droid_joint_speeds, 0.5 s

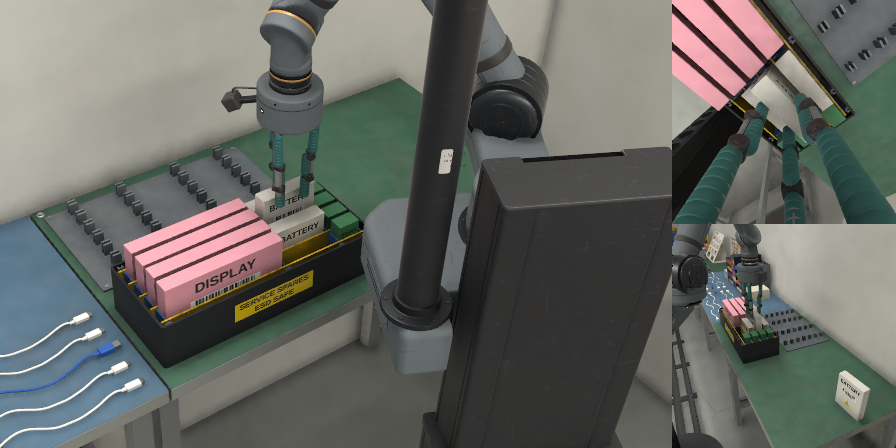R joints 8 -72 28 120 -10 37 118, 356 261 160, 0 -1 -100, 90 44 0, 38. Torso joints 827. Base. Camera -936 491 1187, 75 -18 -64, -19 -98 6

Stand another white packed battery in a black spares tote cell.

[0.02, -0.02, 0.15, 0.02, 0.05, -0.20, 0.05, 0.78, 0.000, 0.000, 0.000, 0.000]
